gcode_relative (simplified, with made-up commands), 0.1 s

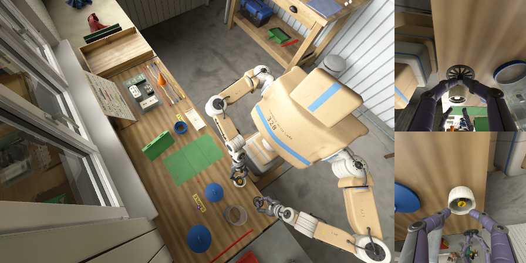R 342 60 73, 4 44 -90, -97 22 6, 35, tips 0 -26 146, 0 25 147. L 329 229 68, 7 -41 -91, 99 17 0, 7, tips 0 12 145, 0 -12 147. Base. Camera 659 68 1168, -23 -33 -92, -84 55 1

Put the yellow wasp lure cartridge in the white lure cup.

T1 G91 G1 X4.8 Y-23.1 Z1.0 A-0.1 B-0.7 C-3.8 S92.8
T1 M100 (thumb) 0.0 -9.6 0.2
T1 M100 (index) 0.0 9.4 0.1
T2 G91 G1 X1.4 Y-25.2 Z4.0 A0.0 B0.0 C0.0 S0.0
